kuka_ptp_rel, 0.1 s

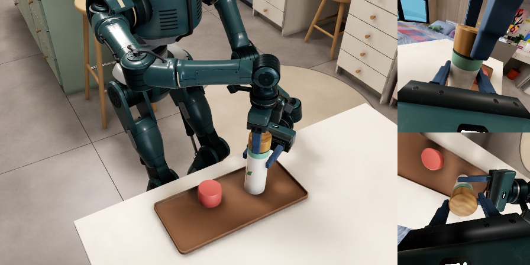R joints 90 23 -83 62 -93 96 -166, 591 -159 1007, 1 1 -100, -41 91 1, 66. L joints 42 -13 -18 50 -98 55 -80, 591 -161 942, 22 -97 -12, -97 -23 0, 57. Torso joints 402. Camera 1087 -843 1754, -55 52 -66, 69 72 -1

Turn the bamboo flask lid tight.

R: PTP_REL {A1 0.01, A2 0.03, A3 -0.02, A4 0.10, A5 -0.05, A6 -0.03, A7 -0.26}
R: GRIP(52.3)
L: GRIP(46.7)
